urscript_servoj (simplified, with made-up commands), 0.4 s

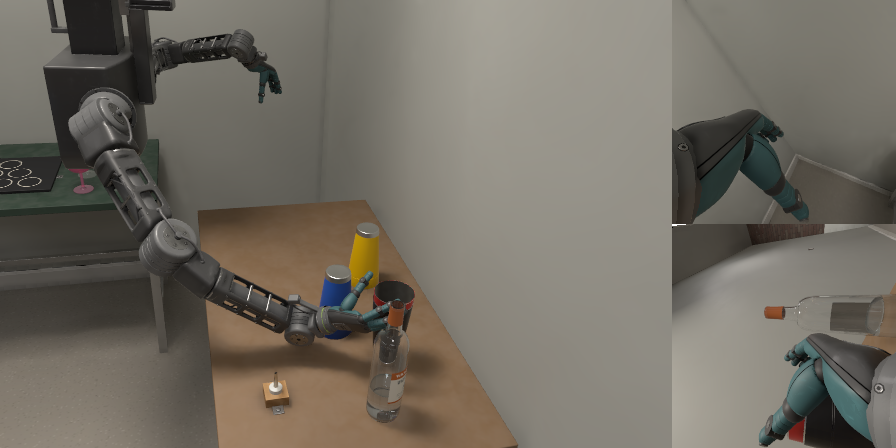R joints 36 45 -61 47 -89 -66 -85, 660 -538 212, 74 29 61, 35 -94 1, 96, tips 15 -13 123, 21 106 124, 4 107 125, -12 107 122. L joints -10 81 23 132 51 -99 90, 439 450 335, 13 -5 -99, -55 -84 -3, 96, tips 15 12 123, 21 -106 124, 4 -106 125, -13 -107 122. Torso joints 401. Base. Camera 387 -1527 956, 14 86 -50, 99 -12 6
right: servoj([0.6286, 0.7797, -1.0628, 0.8284, -1.5560, -1.1477, -1.4863])
right: rq_move(0)
right: set_thumb([0.015, -0.013, 0.123])
right: set_index([0.021, 0.106, 0.124])
right: set_middle([0.004, 0.107, 0.125])
right: set_ring([-0.012, 0.107, 0.122])
left: servoj([-0.1760, 1.4146, 0.3927, 2.2955, 0.8954, -1.7315, 1.5671])
left: rq_move(0)
left: set_thumb([0.015, 0.012, 0.123])
left: set_index([0.021, -0.106, 0.124])
left: set_middle([0.004, -0.106, 0.125])
left: set_ring([-0.013, -0.107, 0.122])
set_torso([0.401])
set_base([0.000, 0.000, 0.0000])

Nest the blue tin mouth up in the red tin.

right: servoj([0.4853, 0.9503, -0.9969, 1.1978, -1.3512, -1.2515, -1.3465])
right: set_index([0.021, 0.106, 0.125])
right: set_middle([0.004, 0.107, 0.126])
right: set_ring([-0.012, 0.107, 0.121])
left: servoj([-0.1770, 1.4139, 0.3921, 2.2959, 0.8931, -1.7312, 1.5674])
set_base([0.000, 0.000, 0.0003])
